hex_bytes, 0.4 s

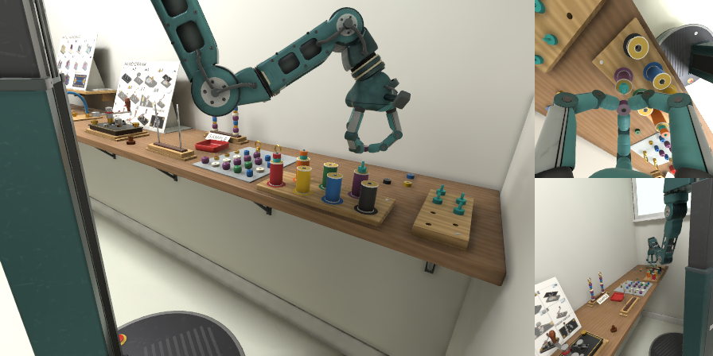R 207 167 599, -1 100 1, -96 -1 28, 15, tips 0 -16 135, 13 8 136, -14 8 136. Base. Camera 278, 1 36 93, 100 -3 0

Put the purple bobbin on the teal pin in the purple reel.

8197CA88D8017FF814FF18007F380B7F38097F2800800800800800800
